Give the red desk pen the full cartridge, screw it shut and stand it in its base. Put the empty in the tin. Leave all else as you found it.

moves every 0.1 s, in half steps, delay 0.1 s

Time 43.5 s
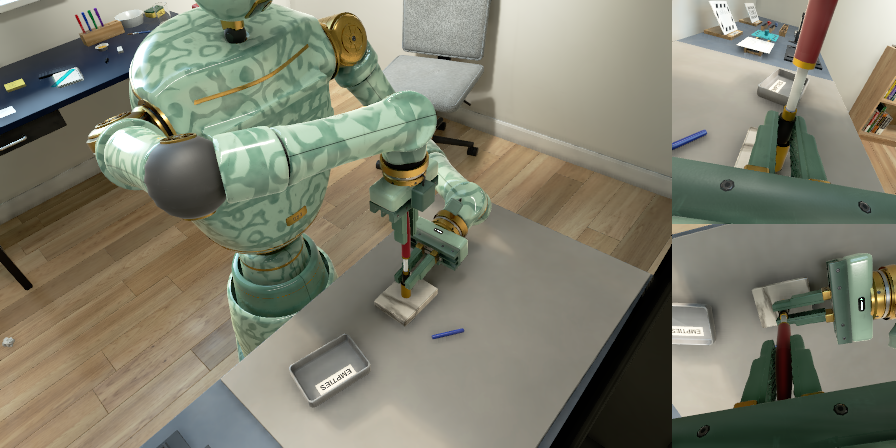C544 R516634387500600500570499571014e453571352 L513664385432517428427500569013e532663493

R552496476498560501500
R568530468498582499500
R575558464499594498500
R575572464499600498500
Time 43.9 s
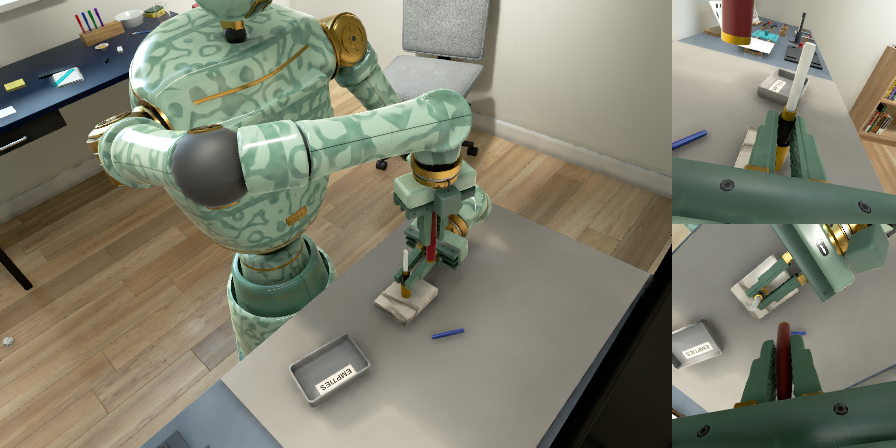C544 R528635381499600500596501529014e459571357 L513664385432517428427500569013e532663493

R568582468498600499500
R559590472498600499500
R541592481498592499500
R524586490498580499500
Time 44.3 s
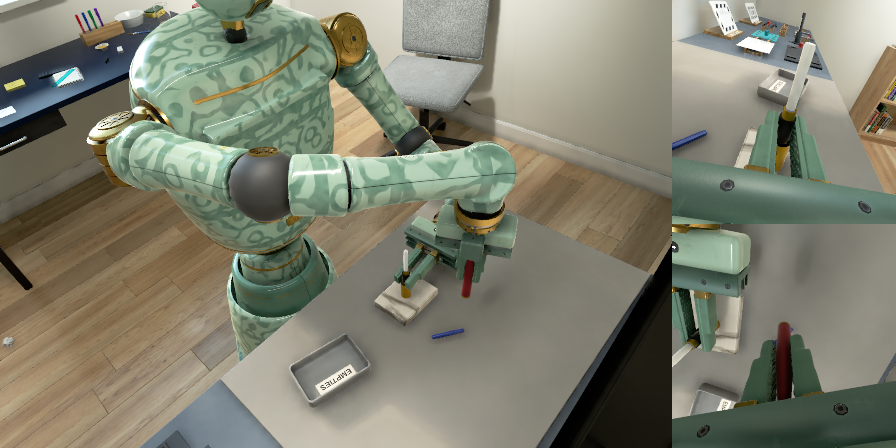C544 R542653375499600501590501457014e470586365 L513664385432517428427500569013e532663493

R511566495498554499500
R502548499499528498500
R498530499499512498500
R498516499499504498522
